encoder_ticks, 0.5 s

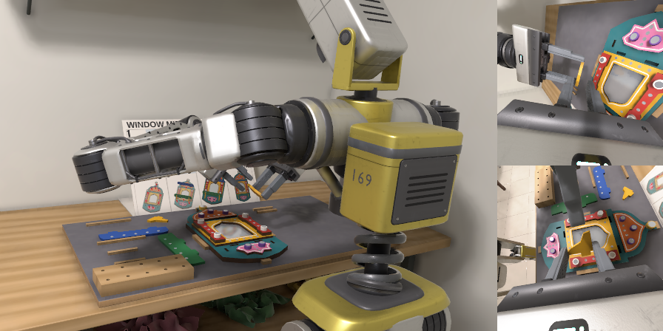R joints 84 45 -98 113 -76 40 -34, 392 -15 140, 0 71 -71, 100 0 0, 45. L joints 63 48 -68 113 102 -56 55, 399 35 169, -1 -75 -66, -3 66 -75, 24. Torso joints 432. Base. Camera -610 630 509, 83 -50 -25, -50 -86 7
3001,2565,934,3338,1186,2499,1667,45,2762,2595,1270,3330,3203,1411,2668,24,432,0,0,2048

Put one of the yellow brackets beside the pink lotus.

3001,2565,933,3338,1186,2499,1666,35,2655,2581,1298,3284,3286,1493,2559,24,432,0,0,2048
